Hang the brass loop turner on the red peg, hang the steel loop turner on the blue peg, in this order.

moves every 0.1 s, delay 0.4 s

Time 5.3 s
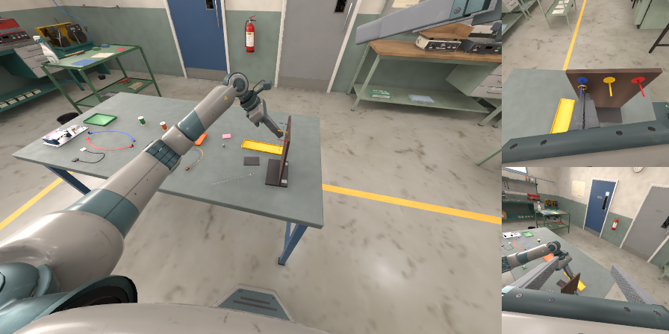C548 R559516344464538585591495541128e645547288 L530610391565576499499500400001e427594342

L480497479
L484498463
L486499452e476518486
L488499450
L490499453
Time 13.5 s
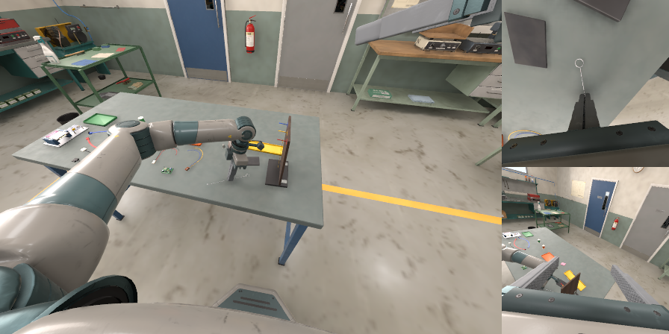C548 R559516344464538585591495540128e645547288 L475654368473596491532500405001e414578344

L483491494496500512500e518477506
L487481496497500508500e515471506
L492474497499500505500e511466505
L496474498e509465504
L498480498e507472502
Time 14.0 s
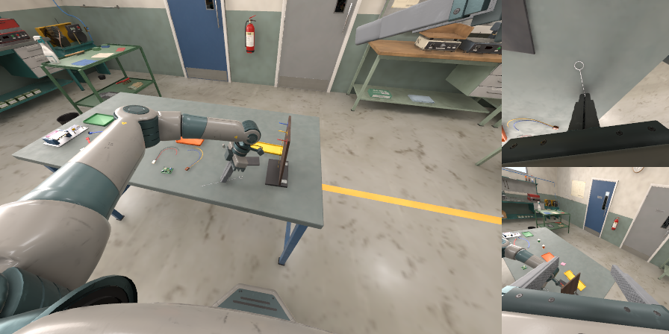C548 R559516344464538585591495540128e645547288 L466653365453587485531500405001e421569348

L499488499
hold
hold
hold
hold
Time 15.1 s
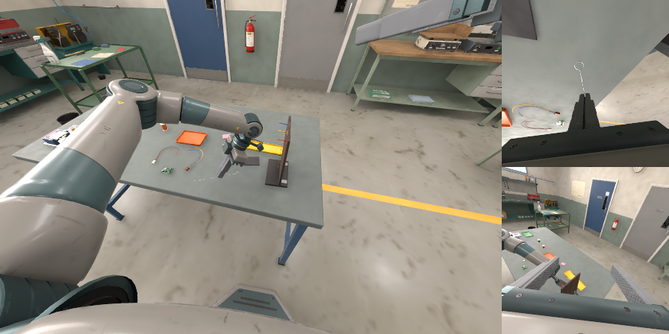C548 R559516344464538585591495540128e645547288 L465644365450585484531500405001e425554349

L525482515502505476500
L525482515502505476500
L525483515502505476500
L525483514501505476500
L525483514501505476500
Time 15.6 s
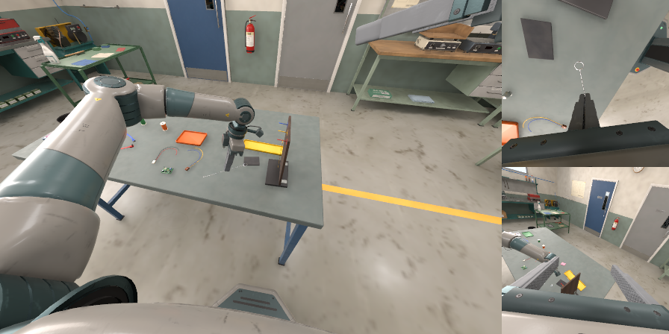C548 R559516344464538585591495541128e645547288 L472639369471595487525495403001e415551347

L525484514502505476500
L525484514502505476500
L525485514502505476500
L526485514502505476500
L525485514502505476500
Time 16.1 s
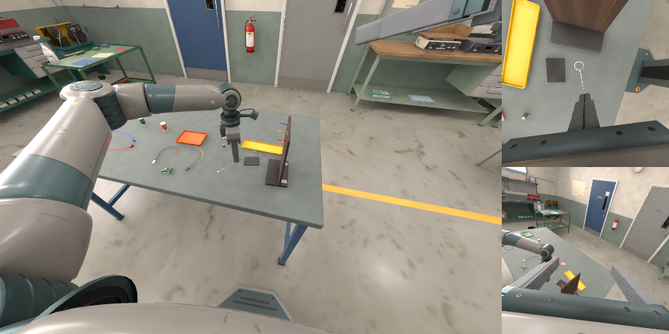C548 R559516344464538585591495541128e645547288 L484631377507599490514489402001e405552344

L525486513502505476500
L525487513502505476500
L524487513502505476500
L524488513502505476500
L524488513502505476500
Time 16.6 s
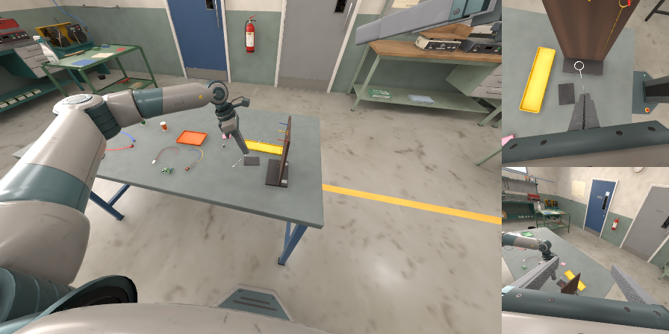C548 R559516344464538585591495541128e645547288 L495625383540591491503489401001e398559342

L524488513502505476500e507529498
L524488513502504476500
L523488513502504476500
L523489511502504478500
L524490508501504481500
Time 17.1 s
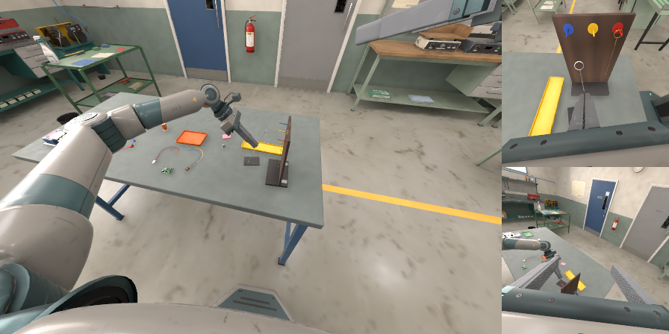C548 R559516344464538585591495541128e645547288 L506620389567573489491492401001e396570340

L524493504501503487500
L522495500501501492500
L515497498
hold
hold
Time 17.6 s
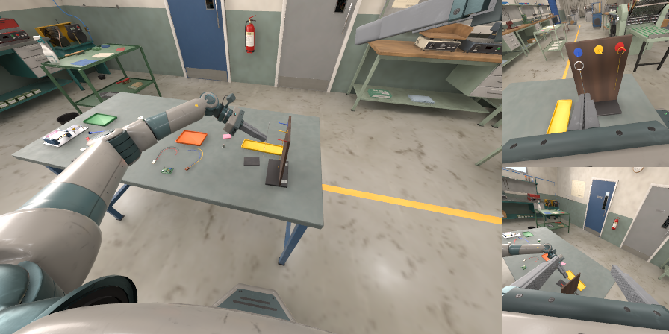C548 R559516344464538585591495540128e645547288 L516616394585550485484498401001e401582339

hold
hold
hold
L506500498
L512501497
L517502496
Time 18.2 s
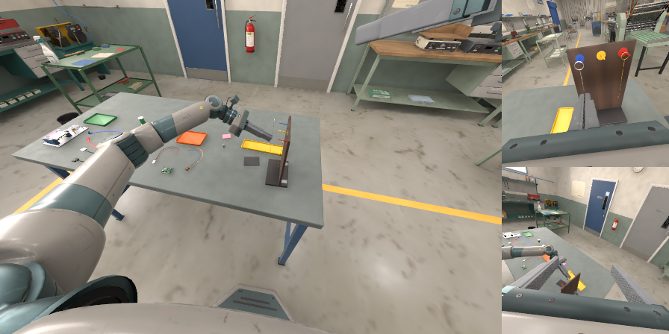C548 R559516344464538585591495541128e645547288 L521615394588546485483500401001e405585339

L518503495
L518503495
L517503495
L513504496
L509504497
L505503498
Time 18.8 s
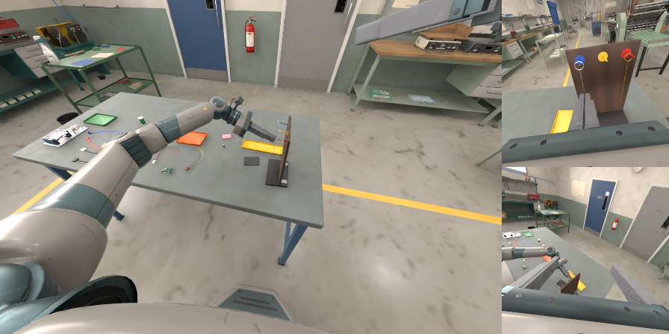C548 R559516344464538585591495540128e645547288 L525616393588546485483500401001e408586340

hold
L500500499
hold
hold
L499499499500500500515
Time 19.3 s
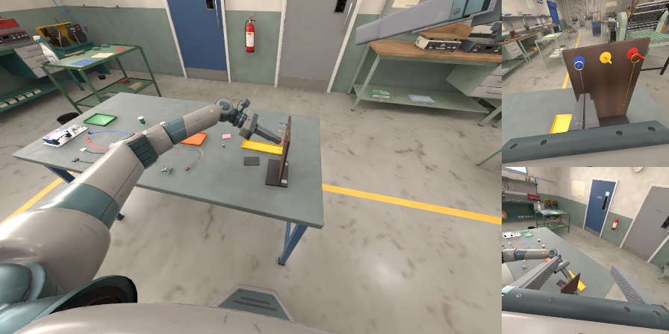C548 R559516344464538585591495540128e645547288 L531618392588546485483500401001e412587341

hold
hold
hold
L493498500500500500504
L482496502
L468491504500500500513
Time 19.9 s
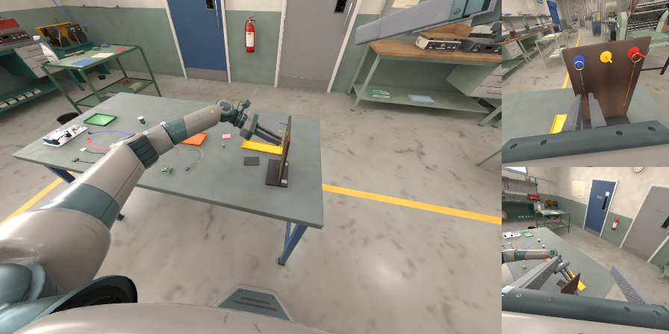C548 R559516344464538585591495541128e645547288 L531619392588546485483500401016e412587341

L457485506
L452479507500501500512
L453477508
L460480506500500500505
L470484504
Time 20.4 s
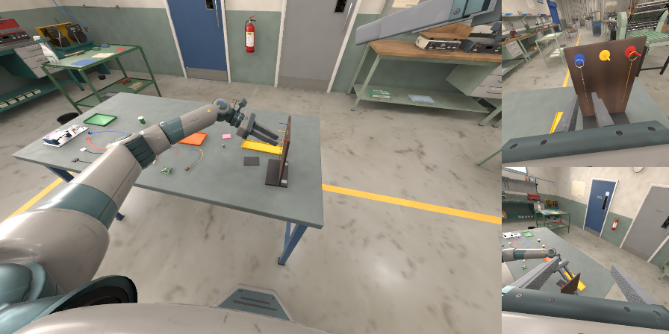C548 R559516344464538585591495541128e645547288 L526618393588546485483500401033e409587340

L481488502
L490493501
hold
hold
hold
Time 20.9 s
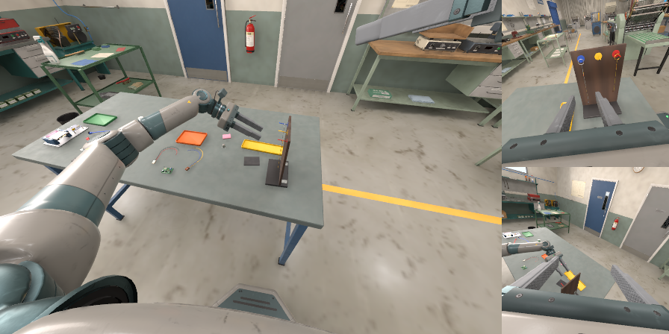C548 R559516344464538585591495541128e646547288 L509610396588546485483500401050e399583337

hold
hold
hold
hold
hold
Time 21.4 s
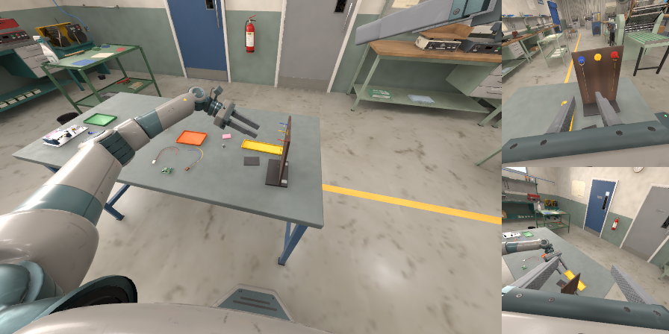C548 R559516344464538585591495541128e645547288 L506609396588546485483500401050e397582337

hold
hold
hold
hold
hold
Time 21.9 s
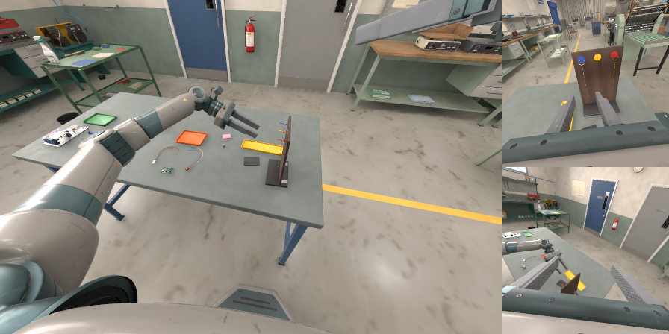C548 R559516344464538585591495541128e645547288 L506609396588546485483500401050e397582337

done
